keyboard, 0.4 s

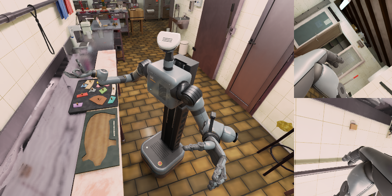R -536 463 868, -63 -78 5, -54 39 -75, 96, tips 17 -13 122, 29 106 123, 6 107 125, -13 40 67. L 160 438 189, -88 -17 -44, -46 12 88, 96, tips 17 13 122, 29 -106 123, 6 -107 125, -18 -107 121. Base. Camera 874, -1 66 75, 100 1 0

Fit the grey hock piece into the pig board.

R> a64 f77 w136 k41 e10 l27
